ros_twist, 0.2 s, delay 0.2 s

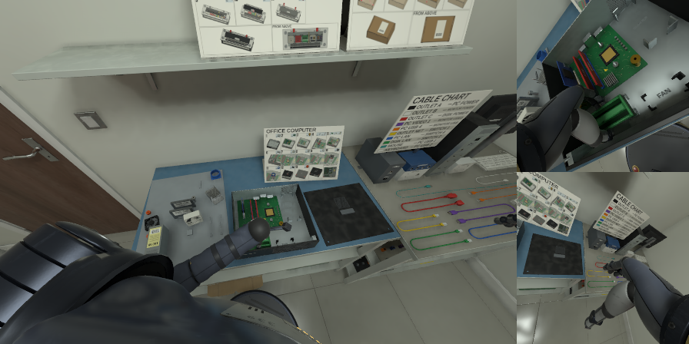R 409 -410 435, 0 0 -100, 100 0 0, 96, tips 15 -12 123, 21 106 124, 4 106 125, -13 107 122, -28 104 102. L 352 125 45, -31 -10 -95, -81 -50 31, 44, tips 15 -18 124, 24 -76 126, 6 -77 125, -10 -43 56, -22 -41 51. Base. Camera 122 28 789, 60 24 -76, 37 -93 0

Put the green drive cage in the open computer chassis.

right_twist: {linear: {x: 0.000, y: 0.000, z: 0.000}, angular: {x: 0.00, y: 0.00, z: 0.00}}
right_gripper: {position: 0.096}
right_thumb: {thumb_x: 0.000, thumb_y: 0.000, thumb_z: 0.000}
right_index: {index_x: 0.000, index_y: 0.000, index_z: 0.000}
right_middle: {middle_x: 0.000, middle_y: 0.000, middle_z: 0.000}
right_ring: {ring_x: 0.000, ring_y: 0.000, ring_z: 0.000}
right_little: {little_x: 0.000, little_y: 0.000, little_z: 0.000}
left_twist: {linear: {x: 0.003, y: -0.006, z: -0.006}, angular: {x: -0.08, y: -0.03, z: 0.00}}
left_gripper: {position: 0.029}
left_thumb: {thumb_x: 0.000, thumb_y: 0.000, thumb_z: 0.000}
left_index: {index_x: 0.000, index_y: 0.000, index_z: 0.000}
left_middle: {middle_x: 0.000, middle_y: 0.000, middle_z: 0.000}
left_ring: {ring_x: 0.000, ring_y: 0.000, ring_z: 0.000}
left_little: {little_x: 0.000, little_y: 0.000, little_z: 0.000}
cmd_vel: {linear: {x: 0.000, y: 0.000}, angular: {z: 0.00}}
